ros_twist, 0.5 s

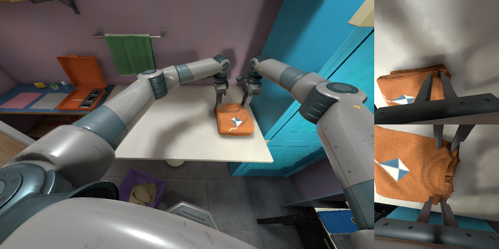R 810 -135 72, 2 -6 -100, 95 31 0, 27. L 763 19 73, 5 -15 -99, 95 30 0, 27. Base. Head 18 50. Camera 131 24 602, 61 20 -77, 31 -95 0

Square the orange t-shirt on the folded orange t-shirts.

right_twist: {linear: {x: -0.009, y: -0.004, z: -0.001}, angular: {x: 0.00, y: 0.00, z: 0.00}}
right_gripper: {position: 0.016}
left_twist: {linear: {x: -0.008, y: -0.004, z: -0.004}, angular: {x: 0.00, y: 0.00, z: 0.00}}
left_gripper: {position: 0.016}
cmd_vel: {linear: {x: 0.000, y: 0.000}, angular: {z: 0.000}}
head: {pan: 0.00, tilt: 0.00}
